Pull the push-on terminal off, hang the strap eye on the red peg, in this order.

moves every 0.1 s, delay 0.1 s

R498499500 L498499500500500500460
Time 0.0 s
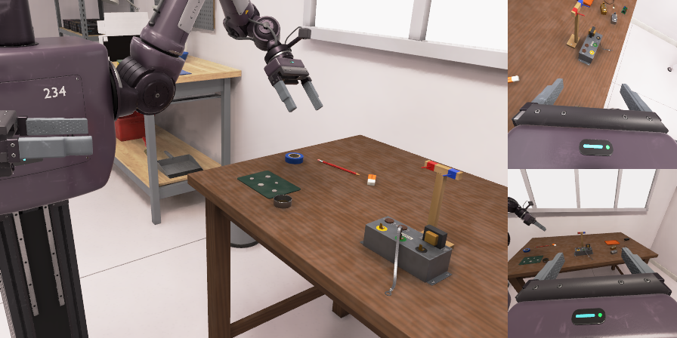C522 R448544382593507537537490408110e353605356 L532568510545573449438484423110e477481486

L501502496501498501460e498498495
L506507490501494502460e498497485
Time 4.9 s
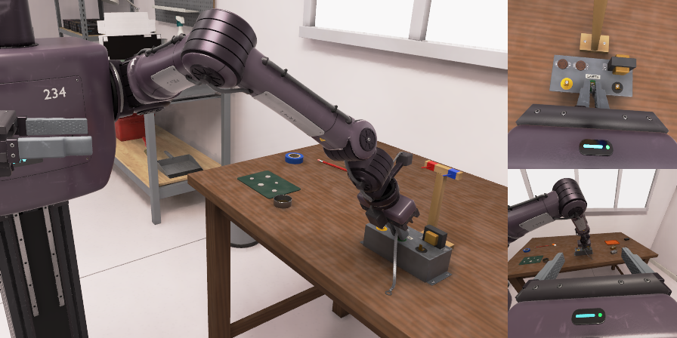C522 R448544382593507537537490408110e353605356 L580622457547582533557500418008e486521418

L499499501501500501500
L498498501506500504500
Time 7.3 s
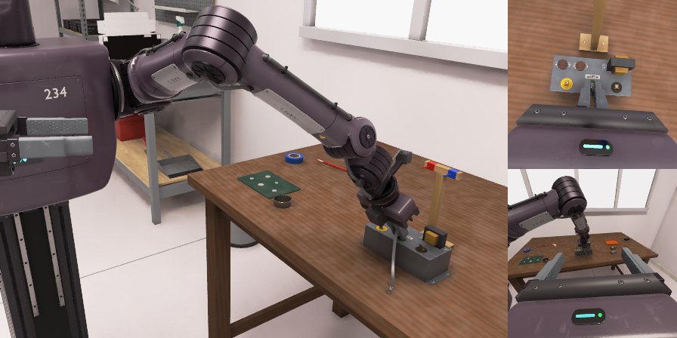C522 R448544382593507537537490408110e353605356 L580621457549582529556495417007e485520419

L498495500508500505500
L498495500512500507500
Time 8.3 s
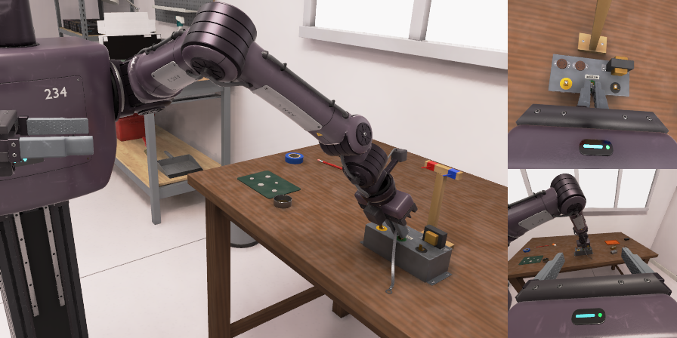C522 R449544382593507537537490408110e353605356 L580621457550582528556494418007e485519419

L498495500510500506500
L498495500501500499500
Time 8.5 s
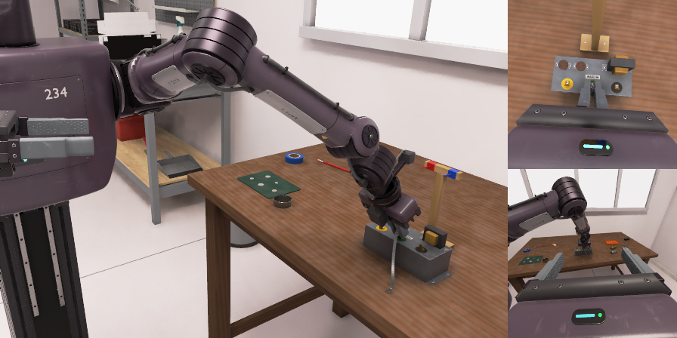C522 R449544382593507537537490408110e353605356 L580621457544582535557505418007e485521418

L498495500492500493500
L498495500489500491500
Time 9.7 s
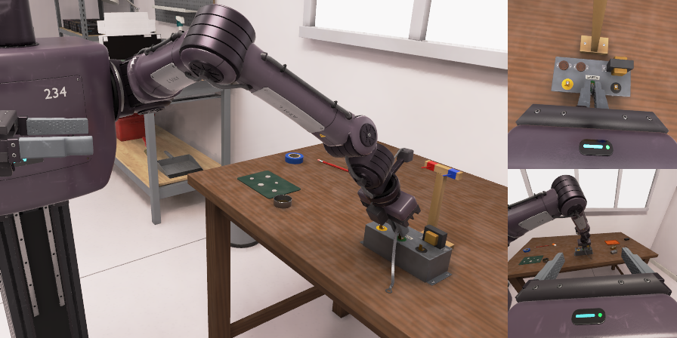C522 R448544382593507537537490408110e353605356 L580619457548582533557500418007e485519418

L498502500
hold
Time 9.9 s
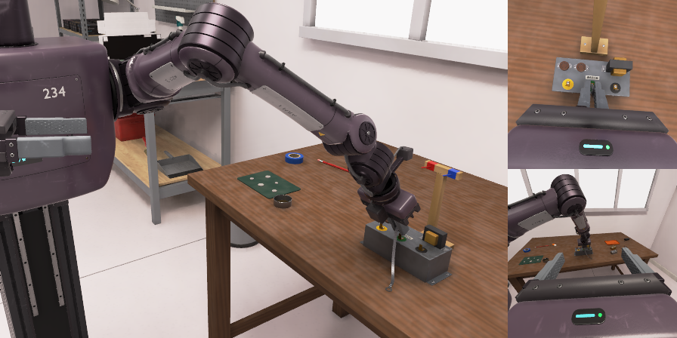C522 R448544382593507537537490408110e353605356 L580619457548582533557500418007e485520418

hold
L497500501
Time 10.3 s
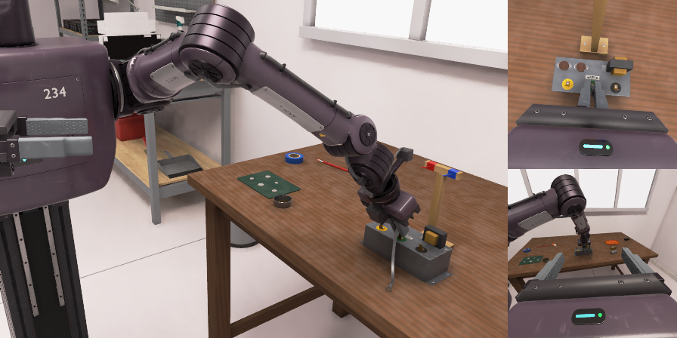C522 R448544382593507537537490408110e353605356 L580619457548582533557500418007e485520418

hold
L497499500
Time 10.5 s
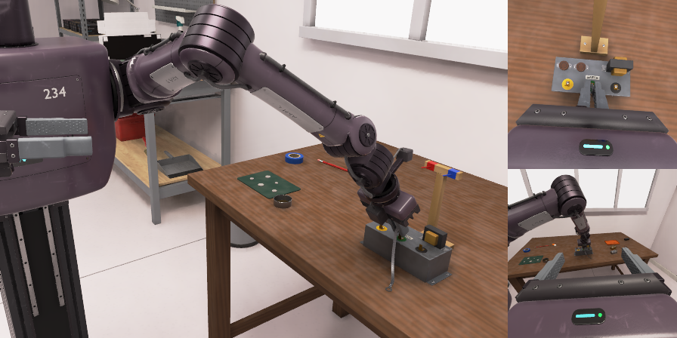C522 R448544382593507537537490408110e353605356 L580619457548581533557500418007e485520418

L498494496499502501500
L499488487499504501500
L503484471500509501500
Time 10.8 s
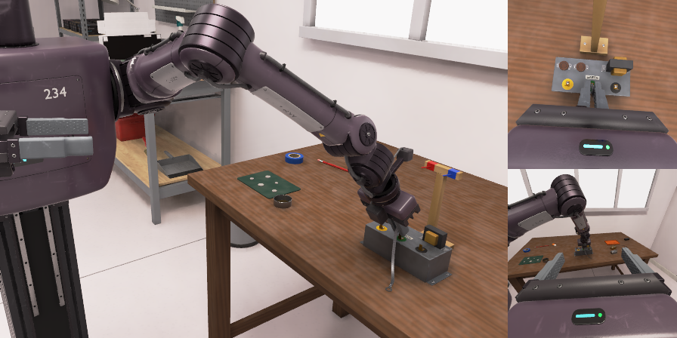C522 R449544382593507537537490408110e353605356 L580619456548582532556500417007e484519418

L507486458500514500500
L512494451500516500500
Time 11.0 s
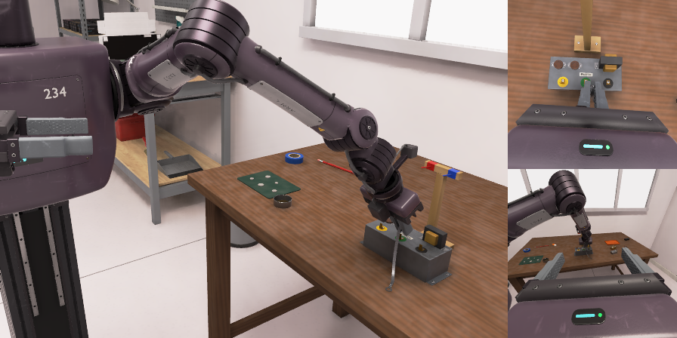C522 R448544382593507537537490408110e353605356 L581615450549582529550500414007e482518417

L517502450500516500500
L521510452499516500500
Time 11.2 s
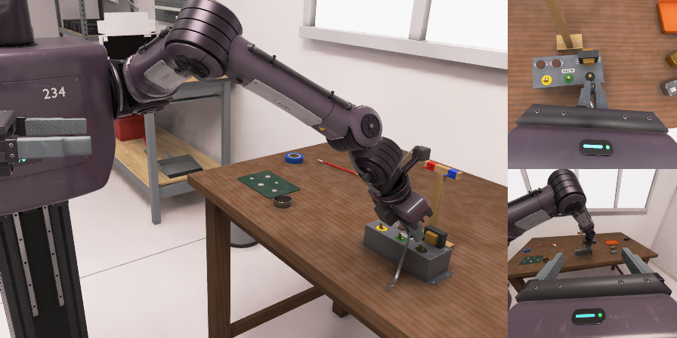C522 R448544382593507537537490408110e353605356 L583614439552582523540500408007e481518416

L522516456499514500500
L519523462499511499500e514532498
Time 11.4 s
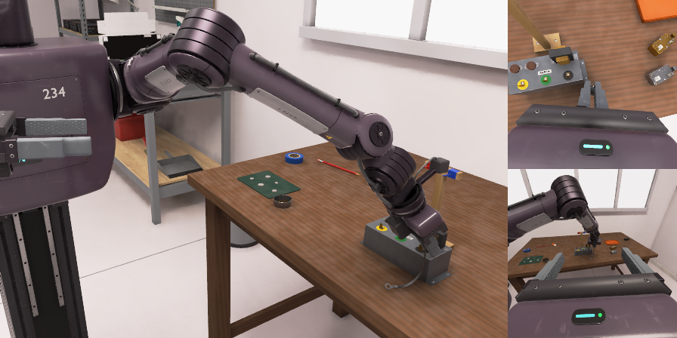C522 R448544382593507537537490408110e353605356 L588616428554582516528501404007e482522415

L517528467500508499500e513540497
L514531473500506499500e513540500
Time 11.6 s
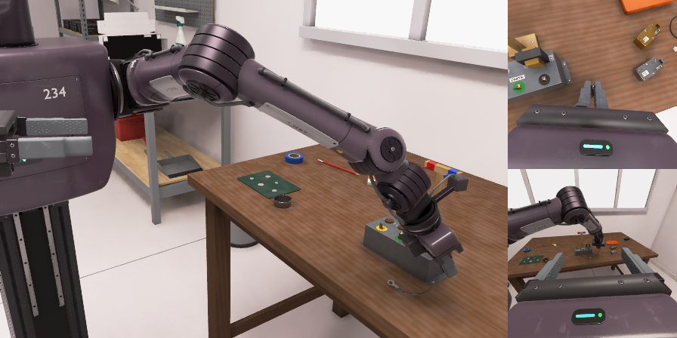C522 R448544382593507537537490408110e353605356 L592621419555583511520500402007e485528415

L511530479499504500500e514533505
L507523487499502500500
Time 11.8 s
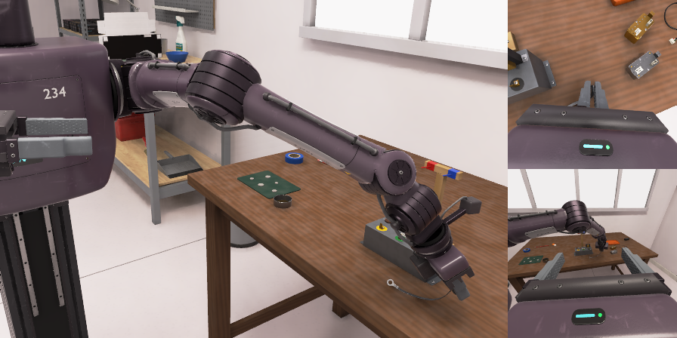C522 R448544382593507537537490408110e353605356 L596628412556582509515501401007e488537415

L504515494
L501507498
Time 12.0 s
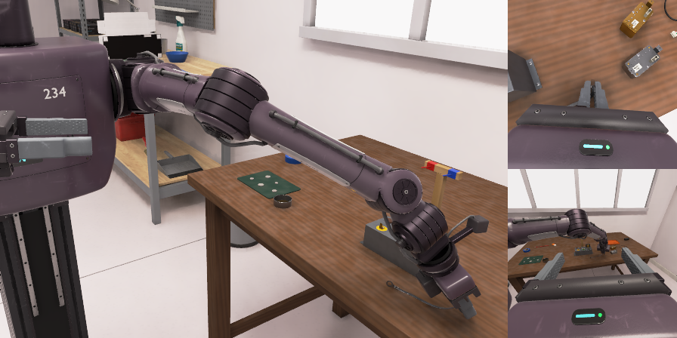C522 R448544382593507537537490408110e353605356 L597633409556583508513500401007e491542416

hold
hold
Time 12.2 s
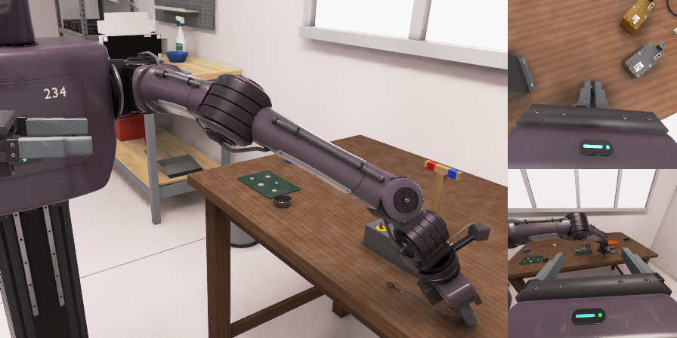C522 R448544382593507537537490408110e353605356 L598636408556583507513500401007e491544417

hold
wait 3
L500498500
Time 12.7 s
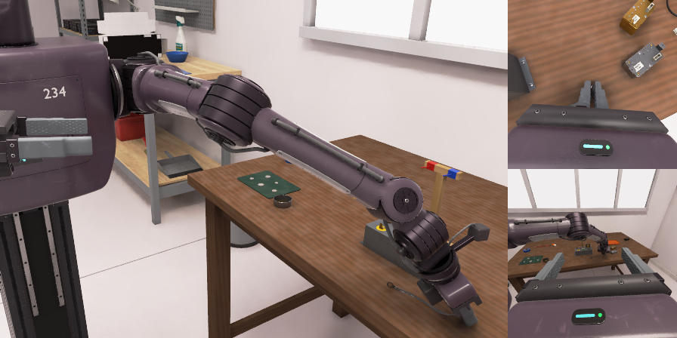C522 R448544382593507537537490408110e353605356 L598636408556582507513500401007e491544417

hold
hold
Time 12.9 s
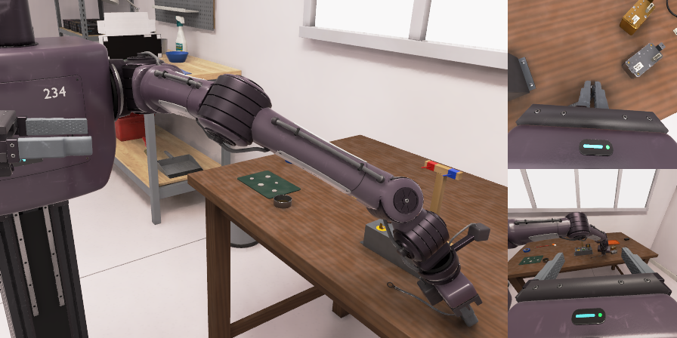C522 R448544382593507537537490408110e353605356 L598636408556582507513500401007e492544417

hold
hold
L499498501500500500517
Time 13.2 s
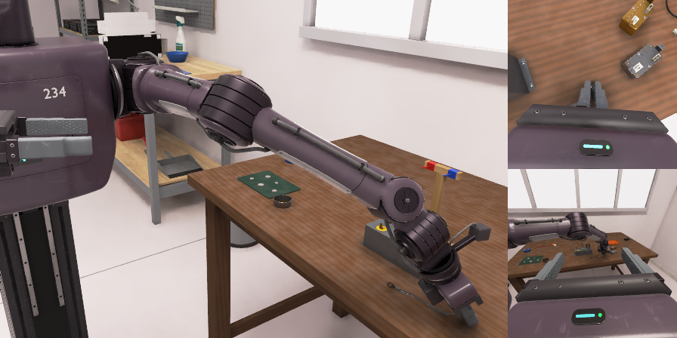C522 R448544382593507537537490408110e353605356 L599636408556582507513500401007e492544417

hold
hold
hold
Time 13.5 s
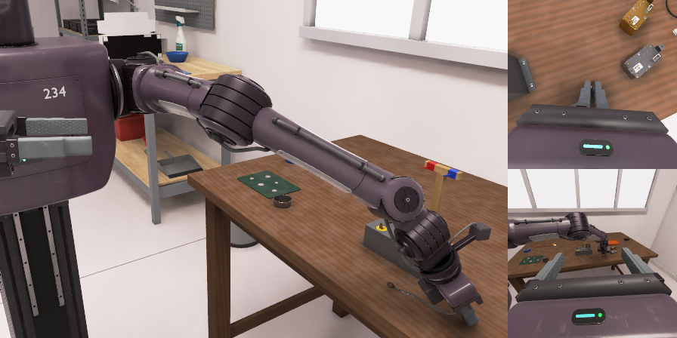C522 R448544382593507537537490408110e353605356 L599636408556583507513500401007e492544417

hold
hold
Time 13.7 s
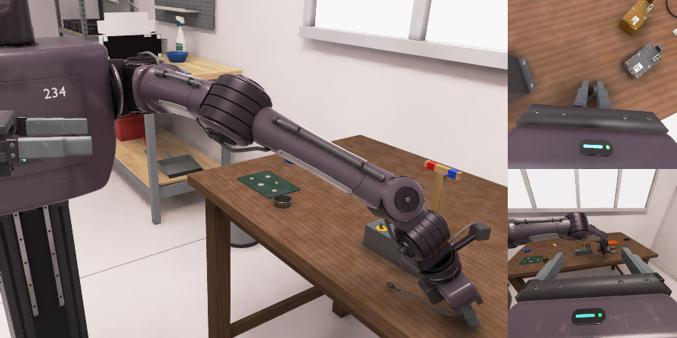C522 R448544382593507537537490408110e353605356 L599636408556583507513500401022e492544417

L498495500501502500500
L497487499504507500500
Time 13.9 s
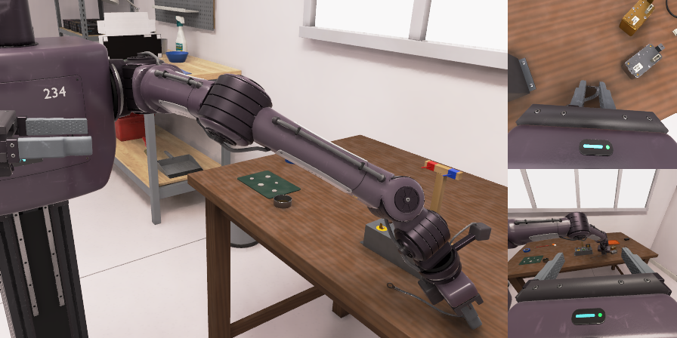C522 R448544382593507537537490408110e353605356 L599636408556583507513500401024e492544417

L496478498507513501500
L493475499510519502500
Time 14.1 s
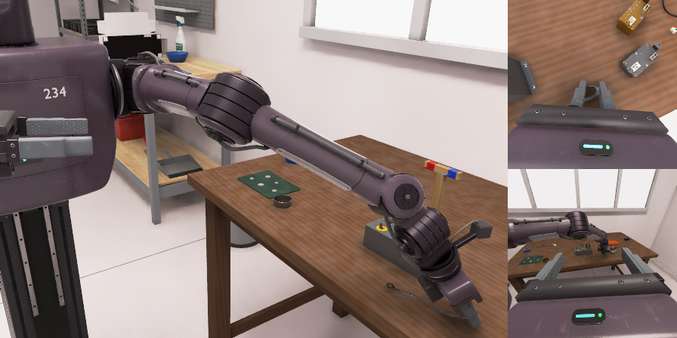C522 R449544382593507537537490408110e353605356 L598633408556582507508503400024e491542416

L492477501512524502500
L492485504514528502500
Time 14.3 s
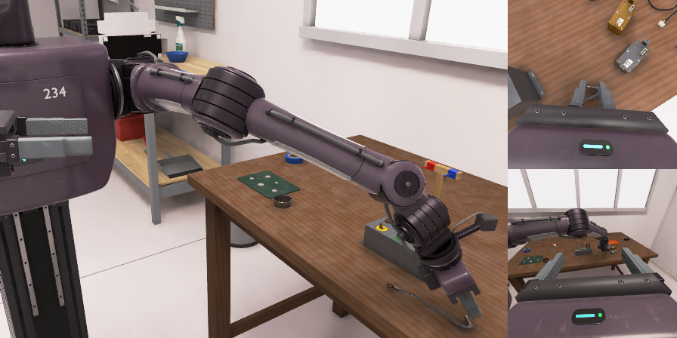C522 R448544382593507537537490408110e353605356 L597628408556583505494510401024e488540415

L492492507516529502500
L492497508516530502500
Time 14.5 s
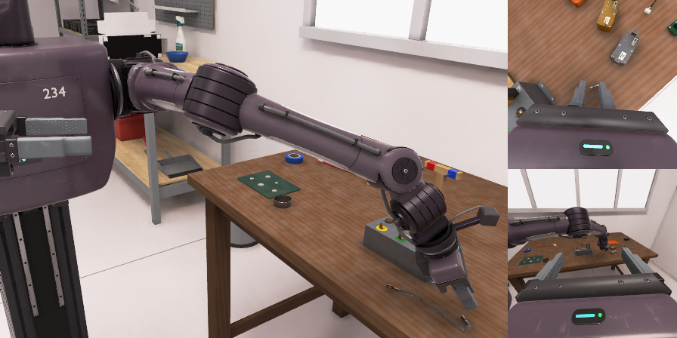C522 R448544382593507537537490408110e353605356 L596624408556583502473520406024e486539413

L492499508515531501500
L491500508515531501500
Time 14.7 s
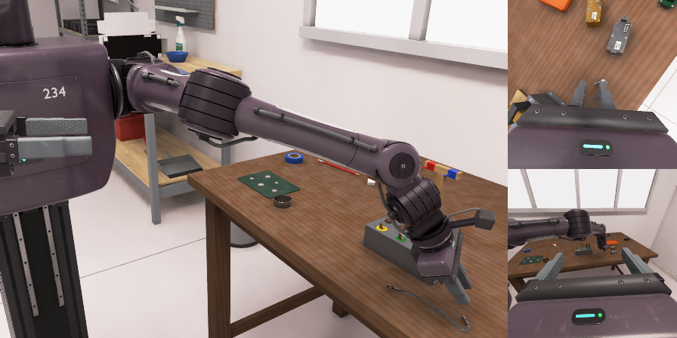C522 R448544382593507537537490408110e353605356 L594624410555584500452531418024e484541412

L491500508516530500500
L492499508515530499500
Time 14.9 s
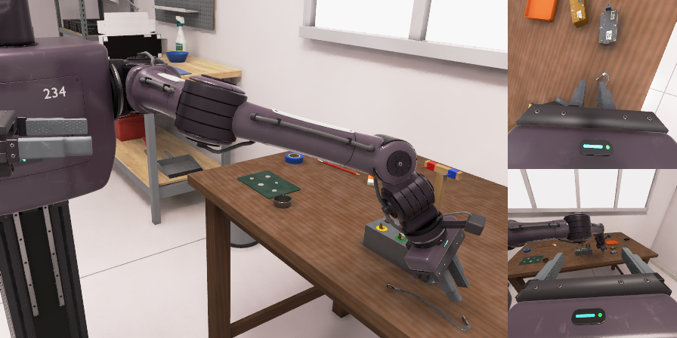C522 R448544382593507537537490408110e353605356 L592624412554584496434539436024e483543411

L491500509515531499500
L491500509515531499500
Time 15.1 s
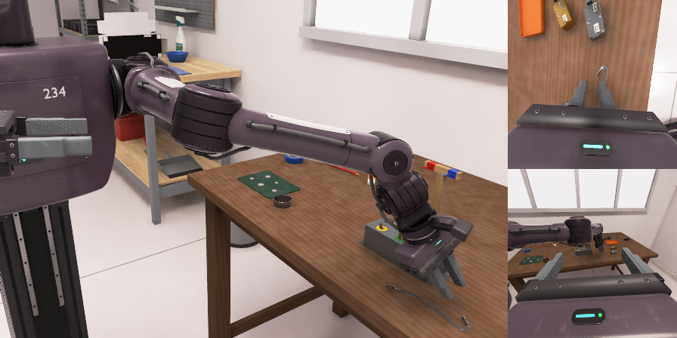C522 R448544382593507537537490408110e353605356 L591624413553584494422546458024e481546410

L492500508515531498500
L492500508515531498500
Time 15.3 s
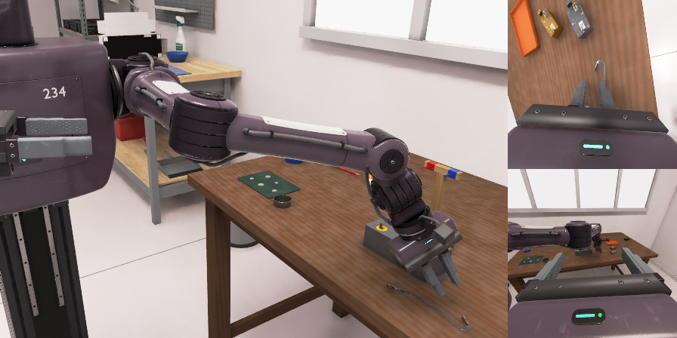C522 R448544382593507537537490408110e353605356 L589624415552585491415551483024e480549409

L492500509515531497500
L492500508514531497500
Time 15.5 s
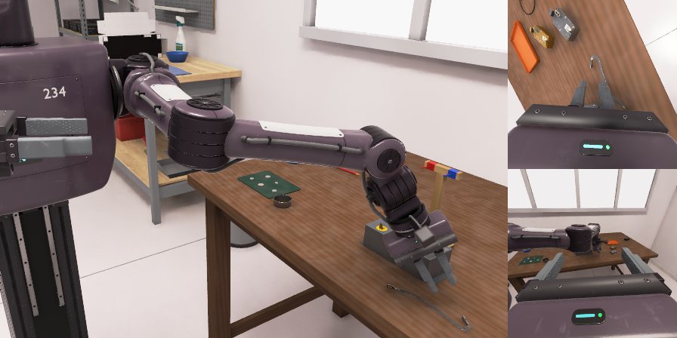C522 R448544382593507537537490408110e353605356 L587624417551585488415553510024e479552409

L491500508514531497500
L491500509514531496500e500510501
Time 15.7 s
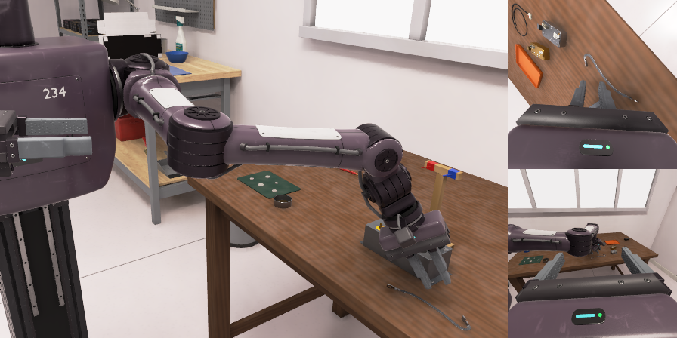C522 R448544382593507537537490408110e353605356 L585624418551585485422552535024e479555409

L492500508514531495500
L492499508514531495500
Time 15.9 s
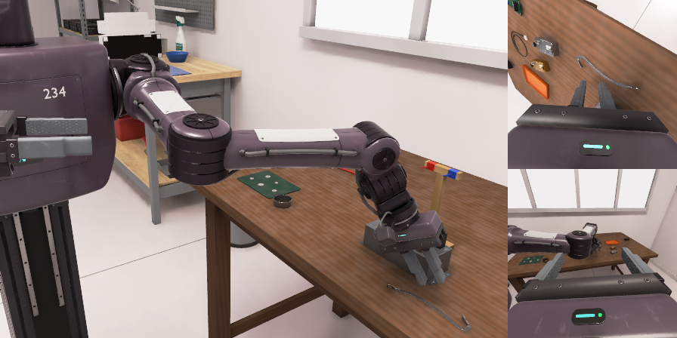C522 R448544382593507537537490408110e353605356 L584624420550585484431550553024e479557409

L491500508514531494500
L492500509513531494500
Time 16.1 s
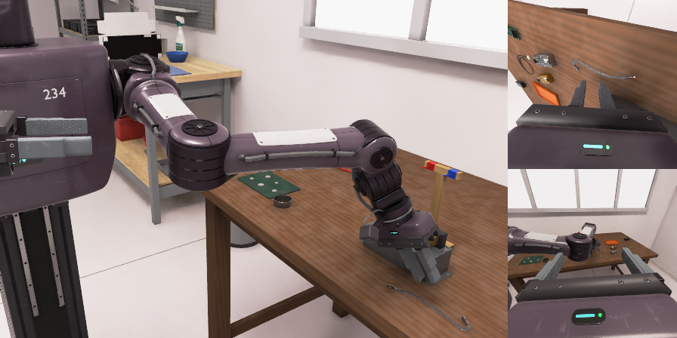C522 R448544382593507537537490408110e353605356 L582624422548585480453544576024e479560409

L491500508513531494500
L491500509513531493500
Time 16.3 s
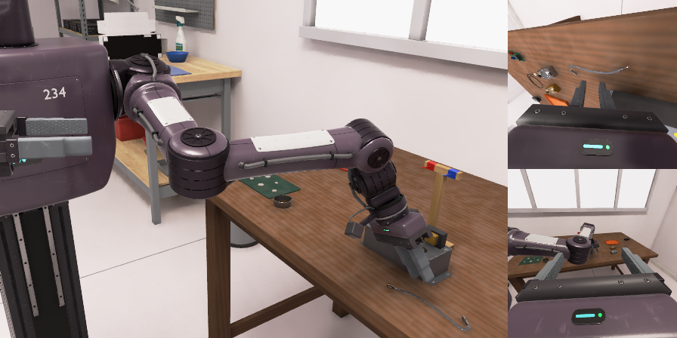C522 R448544382593507537537490408110e353605356 L580625423548585477475538589024e479564410

L492500508513530492500
L492500508513530492500e502511505
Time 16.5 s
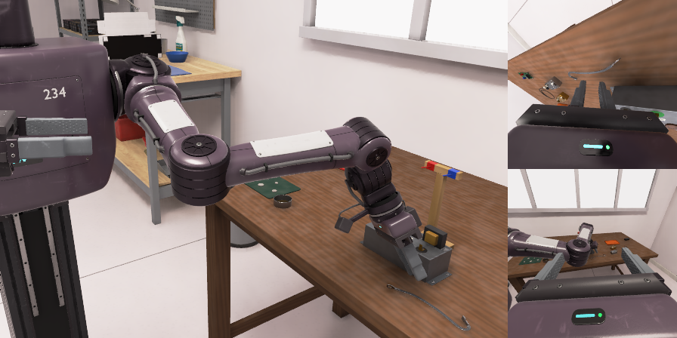C522 R448544382593507537537490408110e353605356 L578625425547585475499529596024e479567411

L492500508513530492500
L493499508511528492500
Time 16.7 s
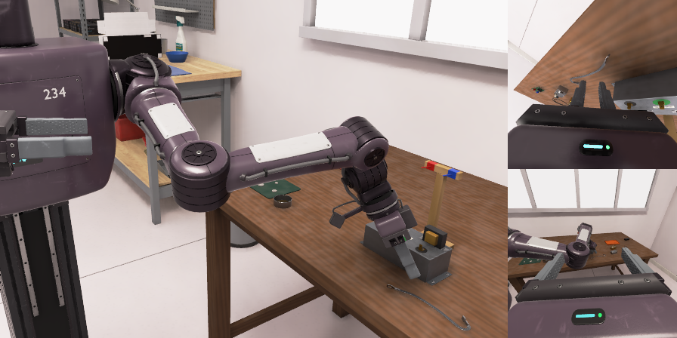C522 R448544382593507537537490408110e353605356 L577625427546585473523518596024e479570412

L493499507509522494500e504501503
L495499505507516495500e504493500
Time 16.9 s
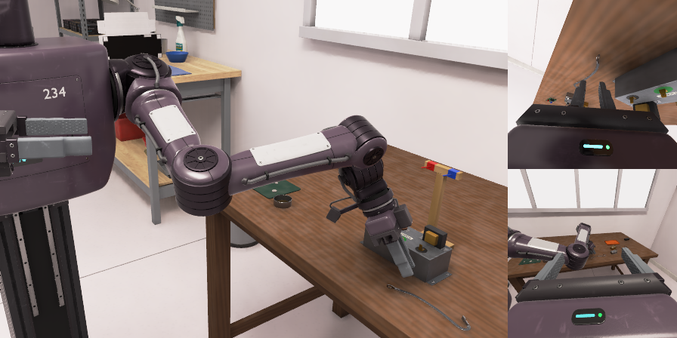C522 R448544382593507537537490408110e353605356 L575625428545584470544508589024e479572414

L497499502504510497500
hold
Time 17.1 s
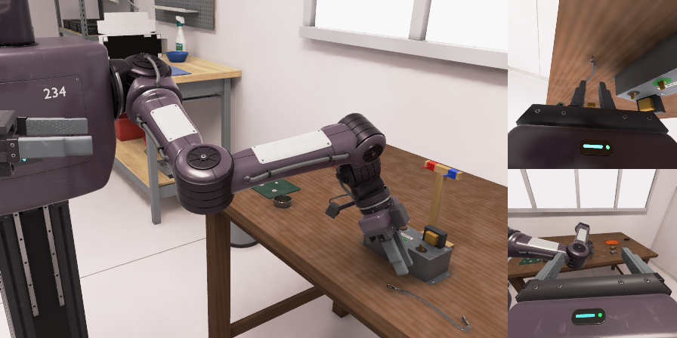C522 R448544382593507537537490408110e353605356 L574625430544584469555502583024e480571413

L499499501500501500500
hold
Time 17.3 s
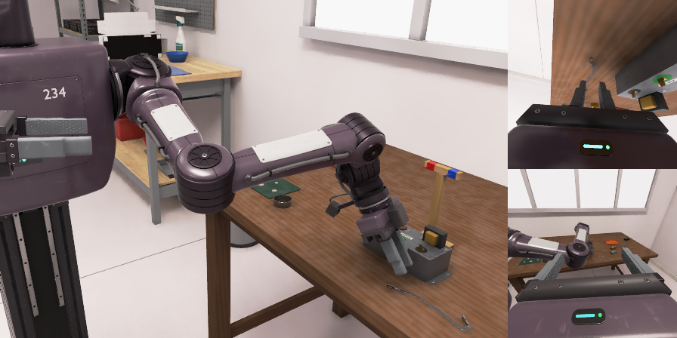C522 R448544382593507537537490408110e353605356 L574625430544584469558500581024e480571413

hold
L499503500500496500492
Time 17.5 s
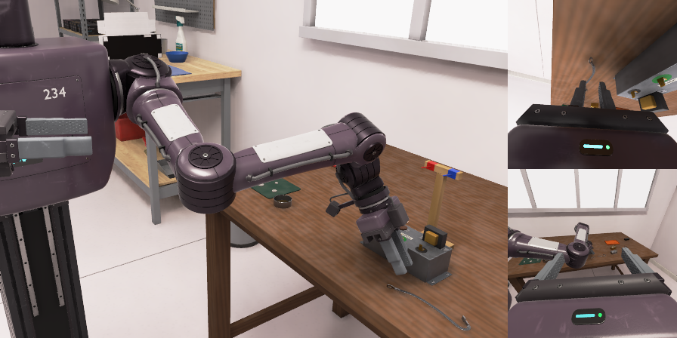C522 R448544382593507537537490408110e353605356 L574625430544584468559500581024e481571414

L499508500500491500500
L499512501500487500500
